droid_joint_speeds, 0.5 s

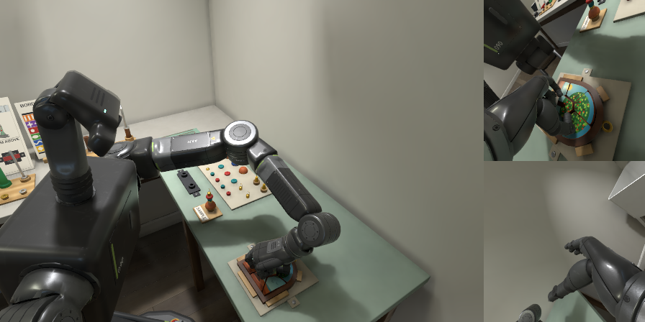R joints 25 24 36 130 -113 67 -104, 476 -325 259, 55 83 9, 83 -56 0, 96, tips 15 -12 123, 21 106 124, 4 106 125, -13 107 122, -28 104 102. L joints 108 5 -110 71 133 -100 -132, 434 15 16, -1 0 -100, 97 -23 0, 24, tips 17 -20 107, 17 -73 107, 6 -45 63, -11 -43 56, -22 -42 51. Torso joints 187. Base. Camera 357 -440 678, 3 83 -56, 100 -5 -2

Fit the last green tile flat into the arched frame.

[0.00, 0.00, 0.00, 0.00, 0.00, 0.00, 0.00, 0.00, 0.000, 0.000, 0.000, 0.000, 0.000, 0.000, 0.000, 0.000, 0.000, 0.000, 0.000, 0.000, 0.000, 0.000, 0.000, 0.03, 0.01, 0.03, 0.01, 0.02, -0.03, 0.02, 0.70, -0.003, 0.012, 0.003, -0.001, -0.013, 0.001, 0.000, 0.001, 0.004, 0.000, 0.001, 0.002, 0.000, 0.001, 0.003, 0.000, 0.000, 0.000, 0.000]
